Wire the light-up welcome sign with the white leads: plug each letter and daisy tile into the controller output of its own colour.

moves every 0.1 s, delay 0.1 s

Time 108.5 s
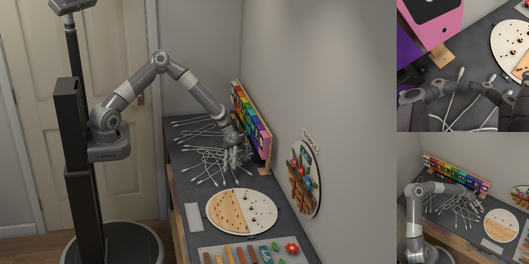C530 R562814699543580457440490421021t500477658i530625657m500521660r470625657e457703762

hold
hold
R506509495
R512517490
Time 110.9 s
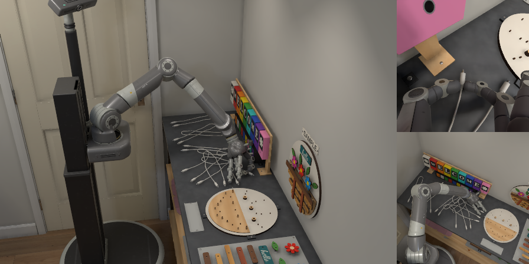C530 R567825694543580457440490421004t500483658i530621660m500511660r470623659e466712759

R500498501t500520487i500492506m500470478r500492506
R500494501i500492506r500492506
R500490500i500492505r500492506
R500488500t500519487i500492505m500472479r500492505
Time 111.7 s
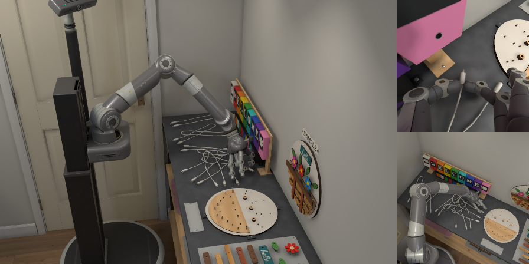C530 R567818695543580457440490421004t500484659i530602673m500511661r470605671e464708759

Ri500496502r500491504
Rr500492504
Ri500498500
R500500499
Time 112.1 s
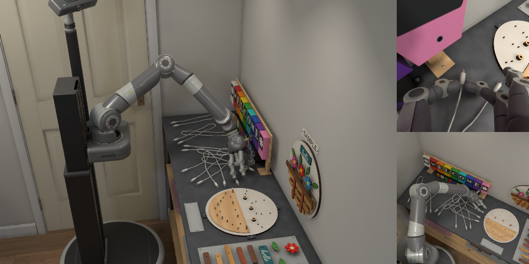C530 R567817695543580457440490421004t500484659i530596676m500511661r470595676e463707759

R499498500500499500500
R492487505500490501500
R484475511501481501500e481450474
R481469514502476501500t500511493m500483489e477443462
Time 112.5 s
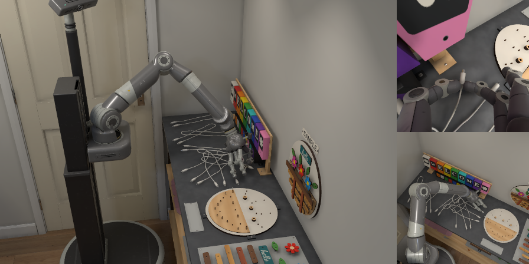C530 R565814696546580462449489415004t500484659i530595676m500511661r470594677e462703757

R483470517501474502500t500513492m500480487r500501499e476446452
R488472519501474503500t500515490m500476484e478453445
R493473521501474503500t500517488m500474481
R499477521501475502500t500519487m500471478
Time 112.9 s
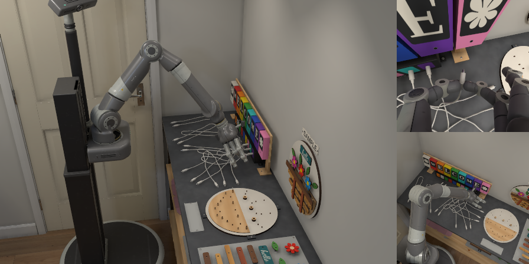C530 R559801705555582483485489402004t500484659i530595676m500511661r470595676e451679738

R506483519501479501500t500520486m500470477
R512490515501486501500
R517497511501492501500
R515501506500496501500t500519487i500499501m500472479r500499501
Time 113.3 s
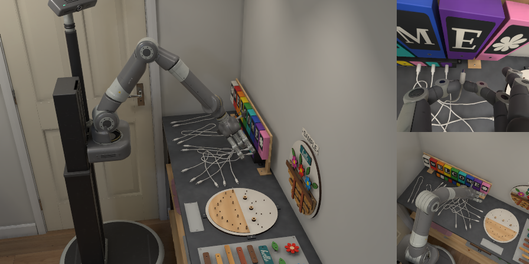C530 R563794713556583499513489401004t500484659i530595676m500511661r470595676e449673720

R508501501t500515489i500496502m500476483r500496502
Rt500512492i500493503m500481488r500493503
R499499499501500500500t500510494i500496502m500485491r500496502
Ri500501500r500500499
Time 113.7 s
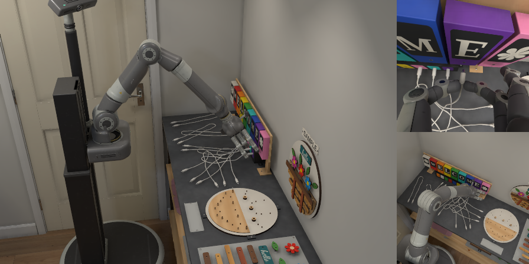C530 R565795713556583499515489402004t500484659i530590678m500511661r470590678e451674719

Ri500503499r500503499
R500500501i500514493r500514493
Ri500518490r500518490
Ri500518490r500518490
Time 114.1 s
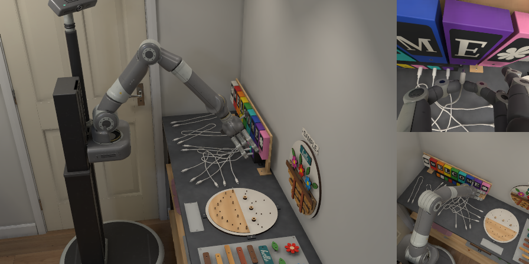C530 R565795714556583500515490402004t500484659i530602673m500511661r470601673e451674719

R500500501i500517489r500517489
Ri500516488r500514491
Ri500514489r500512491
Rr500509493
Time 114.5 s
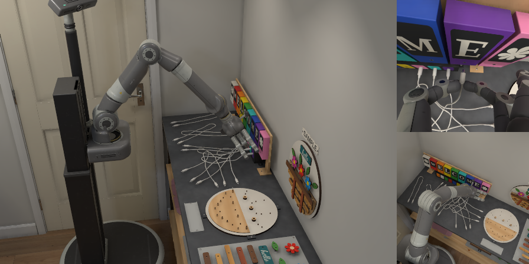C530 R565795714556583500515490402004t500484659i530619661m500511661r470619662e451674719

Rr500506495
hold
hold
R506499500
R512499501
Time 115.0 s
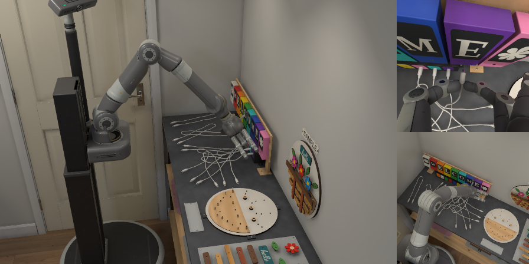C530 R565795714556583500515490402004t500484659i530626656m500511661r470626655e451674719

R512500502500499500500
R508500502
R504499500
R504499500
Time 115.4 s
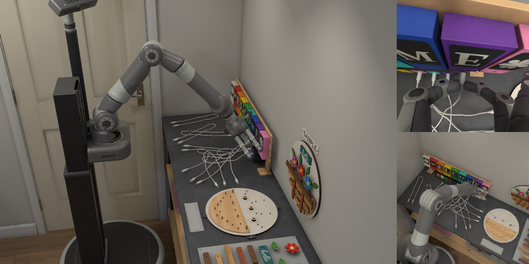C530 R569795714556583500515490402004t500484659i530626656m500511661r470626655e453676720

R505500501
R505499501
hold
R503500501500500499500
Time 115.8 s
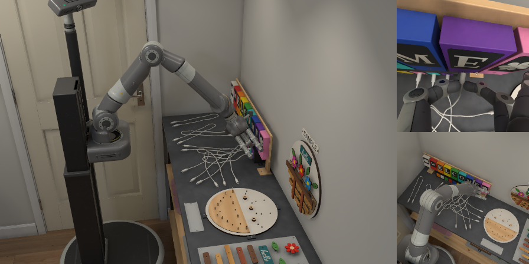C530 R570794714556583500515490402004t500484659i530626656m500511661r470626655e454676720

hold
hold
R502500501t500508496m500488494
R501500501t500503499m500496498
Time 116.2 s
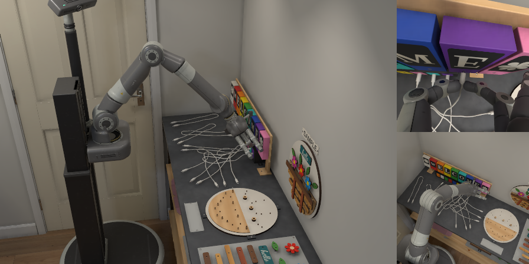C530 R570794714556583500515490402004t500484659i530626656m500511661r470626655e454676720

Rt500499500m500501500
R501501501t500498500m500502500
R501503500501500496500t500496500m500504500
R500506498502501493500t500492500m500509500
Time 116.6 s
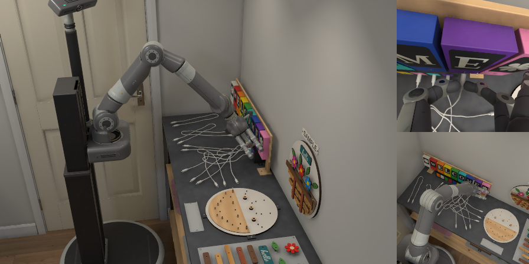C530 R571795715558581501515490402007t500482659i530626656m500513661r470626655e454676718

R500506496502502491500t500494499i500499501m500509499r500499501
R500505498502501491500
R500503500502500495500t500499499
R500500499501500498500m500501500r500499501
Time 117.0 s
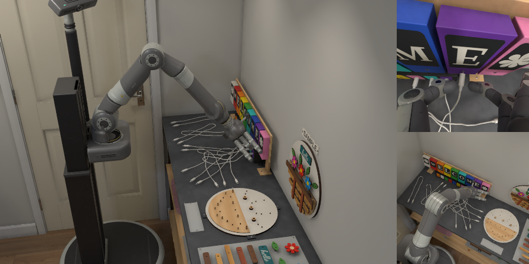C530 R571797714567575501512491401021t500476658i530626656m500521660r470626656e454676711

hold
hold
Rt500505500m500496500
Rm500495500
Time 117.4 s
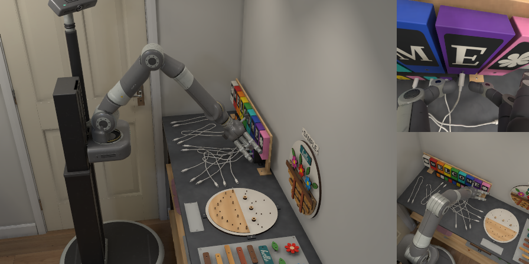C530 R571797714567574502512491401021t500477658i530625656m500521660r470625657e455676708

Rt500505500m500495500
Rt500504500m500495500
R500500500t500499500m500495500
Rt500498500m500495500
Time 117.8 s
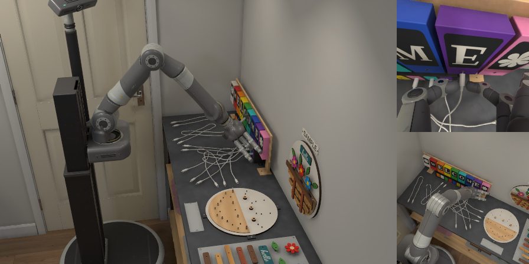C530 R571797714567574502512491401010t500482658i530625656m500515660r470625657e454676708

Rt500497500m500495500
Rm500495500
Rt500504498i500499501m500495497r500499501
R500500501t500512494i500496504m500485490r500496503
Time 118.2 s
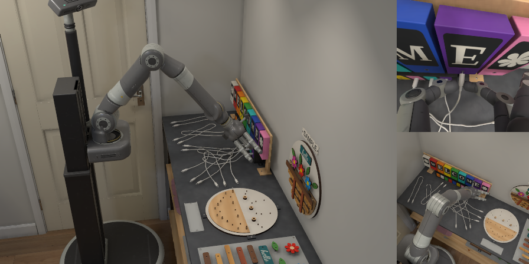C530 R571797714567574502512491401007t500479658i530625657m500510660r470625657e454676708

Rt500519490i500492507m500476482r500493506
Rt500519489i500491507m500473479r500492506
Rt500519489i500492507m500471478r500492506
Ri500492506r500492506
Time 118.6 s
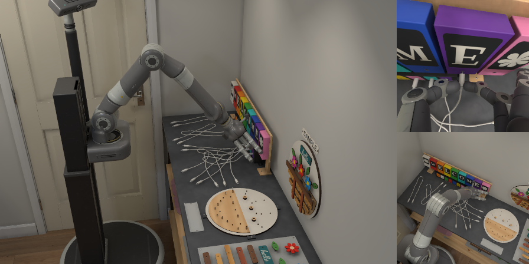C530 R571797714567574502512491401005t500483657i530617664m500511660r470617663e455676708

Ri500492505m500470477r500492505
R500500501i500492505r500492505
Ri500492505r500492505
Ri500507495r500508494
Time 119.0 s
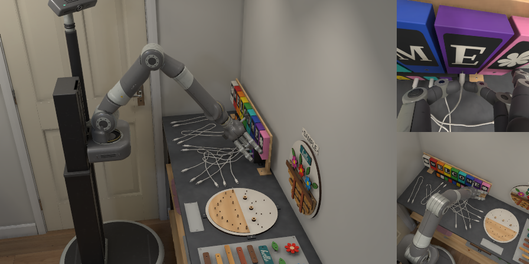C530 R571797714567574501512491401004t500483657i530610668m500511661r470607670e454676709

Ri500516487r500517488
Ri500516487r500517488
Ri500515487r500512490
Ri500505495
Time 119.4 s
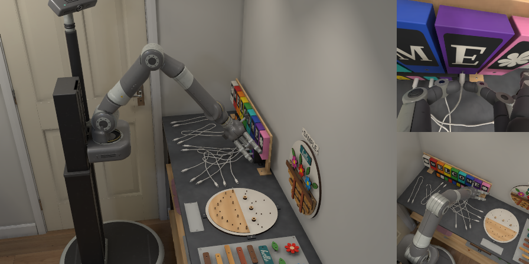C530 R571797714567574501512491401004t500483657i530624657m500511661r470623659e454676709

Ri500501500
Ri500498503r500504496
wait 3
R501499500
R502499500
R505498501
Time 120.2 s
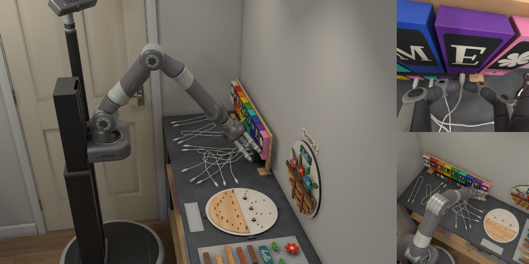C530 R571797714567574502512491401004t500483657i530626656m500511661r470624658e454676709

R508497501
R512496501
R513496502
R510498503
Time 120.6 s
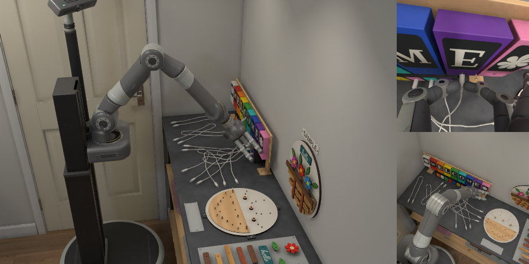C530 R573796714567574502512491401004t500483658i530626656m500511660r470624658e455677710

R506501502
R503502501
R501502501
R500501501
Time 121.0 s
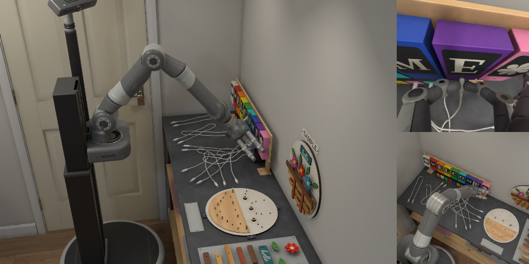C530 R574796714567574502512491401004t500483658i530626656m500511660r470624658e456677710

hold
hold
R502498501
R503495501
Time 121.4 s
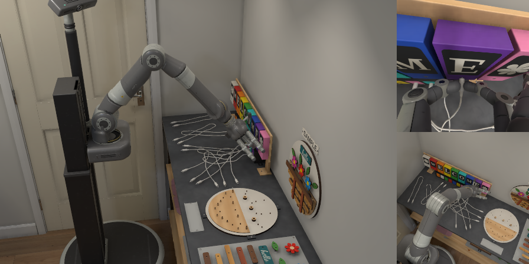C530 R574796714567574502512491401004t500483658i530626656m500511660r470624658e456677710

R504497501
R504499501
R501501500
R500500499
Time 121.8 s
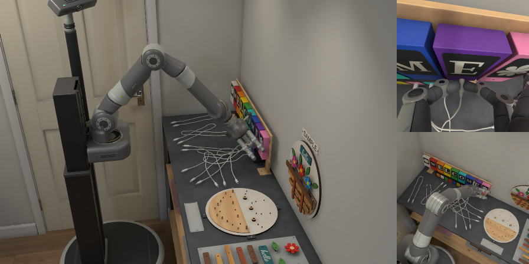C530 R575795714567574502512491401004t500483658i530626656m500510660r470624658e456677711

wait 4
R500501499
hold
hold
R502497498
R503495498
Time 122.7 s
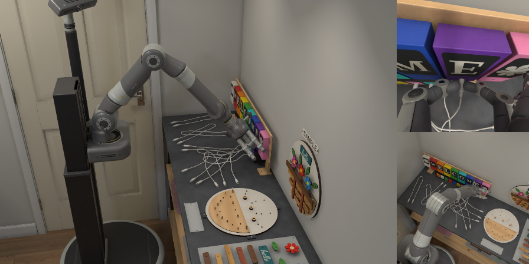C530 R575795714567574502512491401004t500483658i530626656m500510660r470624657e455677710

R503497498
R503501498
R502501498
R501499498
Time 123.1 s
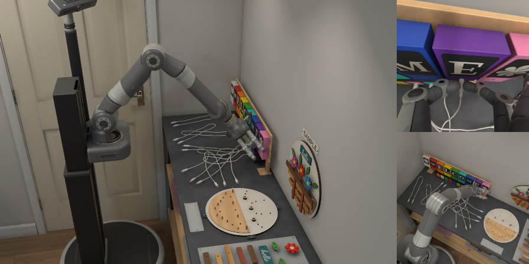C530 R575795714567574502513491401004t500483658i530626655m500510660r470624657e456677710

hold
hold
R502495497
R504493497
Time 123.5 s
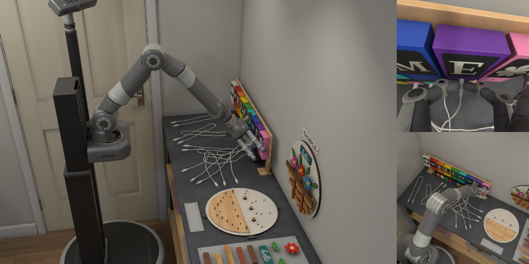C530 R575795714567574502513491401004t500483658i530626655m500510661r470624657e455677710

R504497497
R504501497
R503501497
R501499497
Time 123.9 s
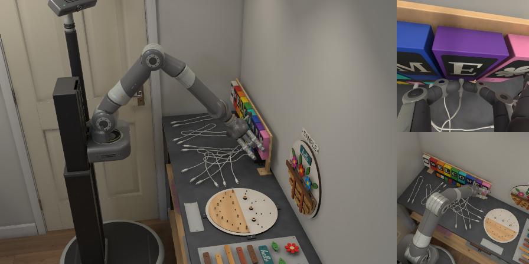C530 R575794714567574502513491401004t500482659i530626655m500509660r470624657e455677710

R501498497
hold
hold
hold
